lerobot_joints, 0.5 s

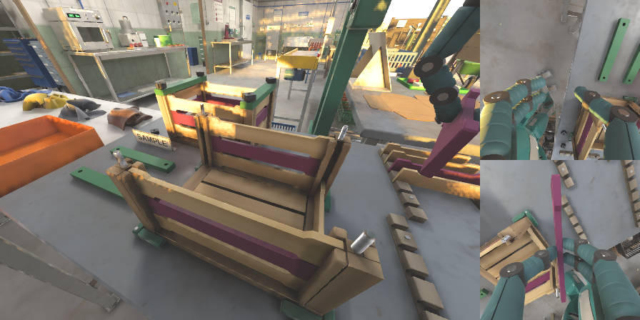R joints 82 80 -62 131 -80 92 35, 329 -247 234, -9 -5 -99, -82 -56 10, 1, tips 0 -10 145, 12 8 146, -12 9 146. L joints 101 106 -87 138 -78 78 31, 299 329 252, 0 0 -100, 93 -36 0, 39, tips 0 29 145, 12 -27 146, -12 -28 147. Torso joints 471. Base. Head -5 38. Camera 194 -8 294, 78 -7 -62, -9 -100 0
{"right_j1.pos": 81.6, "right_j2.pos": 80.3, "right_j3.pos": -62.2, "right_j4.pos": 130.8, "right_j5.pos": -79.8, "right_j6.pos": 92.3, "right_j7.pos": 35.2, "right_grip.pos": 1, "right_thumb_x.pos": 0.0, "right_thumb_y.pos": -9.9, "right_thumb_z.pos": 144.5, "right_index_x.pos": 11.5, "right_index_y.pos": 8.4, "right_index_z.pos": 146.4, "right_middle_x.pos": -11.5, "right_middle_y.pos": 8.7, "right_middle_z.pos": 145.8, "left_j1.pos": 100.6, "left_j2.pos": 106.2, "left_j3.pos": -87.0, "left_j4.pos": 138.4, "left_j5.pos": -77.8, "left_j6.pos": 78.4, "left_j7.pos": 30.6, "left_grip.pos": 31, "left_thumb_x.pos": 0.0, "left_thumb_y.pos": 29.0, "left_thumb_z.pos": 145.1, "left_index_x.pos": 11.5, "left_index_y.pos": -27.5, "left_index_z.pos": 146.2, "left_middle_x.pos": -11.5, "left_middle_y.pos": -27.6, "left_middle_z.pos": 146.8, "t1.pos": 470.9, "forward.pos": 0.0, "left.pos": 0.0, "turn_left.pos": 0.0, "pan.pos": -5.1, "tilt.pos": 38.1}

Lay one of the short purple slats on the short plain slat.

{"right_j1.pos": 85.9, "right_j2.pos": 65.3, "right_j3.pos": -63.1, "right_j4.pos": 130.1, "right_j5.pos": -82.3, "right_j6.pos": 96.3, "right_j7.pos": 28.4, "right_grip.pos": 0, "right_thumb_x.pos": 0.0, "right_thumb_y.pos": 18.8, "right_thumb_z.pos": 126.8, "right_index_x.pos": 11.5, "right_index_y.pos": -16.1, "right_index_z.pos": 132.8, "right_middle_x.pos": -11.5, "right_middle_y.pos": -13.9, "right_middle_z.pos": 133.6, "left_j1.pos": 100.6, "left_j2.pos": 106.2, "left_j3.pos": -87.0, "left_j4.pos": 138.4, "left_j5.pos": -77.8, "left_j6.pos": 78.4, "left_j7.pos": 30.5, "left_grip.pos": 31, "left_thumb_x.pos": 0.0, "left_thumb_y.pos": 29.1, "left_thumb_z.pos": 145.1, "left_index_x.pos": 11.5, "left_index_y.pos": -27.6, "left_index_z.pos": 146.2, "left_middle_x.pos": -11.5, "left_middle_y.pos": -27.7, "left_middle_z.pos": 146.7, "t1.pos": 471.0, "forward.pos": -0.1, "left.pos": -0.1, "turn_left.pos": 0.0, "pan.pos": -5.0, "tilt.pos": 38.0}
